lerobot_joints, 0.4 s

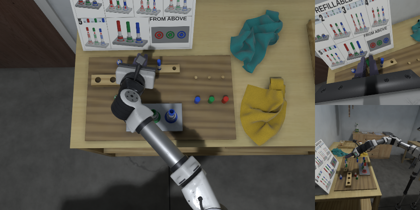R joints 61 98 -89 101 -130 59 65, 920 -127 171, 81 -16 -57, -19 -98 0, 11. Torso joints 542. Base. Camera 573 -183 1001, 23 1 -97, -3 -100 -2
{"j1.pos": 61.4, "j2.pos": 98.3, "j3.pos": -88.7, "j4.pos": 101.3, "j5.pos": -130.2, "j6.pos": 58.5, "j7.pos": 65.4, "grip.pos": 10, "t1.pos": 542.2, "forward.pos": 0.0, "left.pos": 0.0, "turn_left.pos": 0.0}

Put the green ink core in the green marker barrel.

{"j1.pos": 72.5, "j2.pos": 103.4, "j3.pos": -81.1, "j4.pos": 115.4, "j5.pos": -124.1, "j6.pos": 66.1, "j7.pos": 68.7, "grip.pos": 0, "t1.pos": 543.2, "forward.pos": 0.2, "left.pos": 0.0, "turn_left.pos": 0.0}
